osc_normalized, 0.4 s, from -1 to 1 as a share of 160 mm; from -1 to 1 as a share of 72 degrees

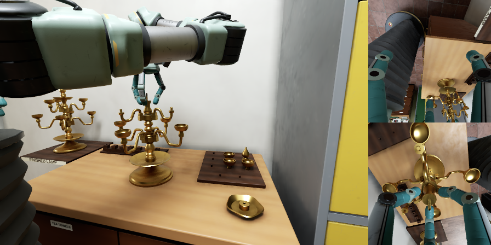R 362 -400 1170, 0 1 -100, -18 98 1, 40, tips 0 -28 147, 24 14 146, -24 14 147. L 429 73 1153, -14 -28 -95, 99 4 -15, 142, tips 0 82 147, 71 -41 147, -71 -41 147. Base. Camera -235 -348 1198, 94 -28 -18, -29 -96 -2

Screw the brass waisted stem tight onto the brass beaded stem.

[0.001, 0.001, 0.003, 0.007, -0.005, 0.661, 0.44, 0.000, 0.000, 0.000, 0.000, 0.000, 0.000, 0.000, 0.000, 0.000, 0.000, 0.000, 0.000, 0.000, 0.000, 0.000, -1.00, 0.000, 0.000, 0.000, 0.000, 0.000, 0.000, 0.000, 0.000, 0.000, 0.000, 0.000, 0.000]
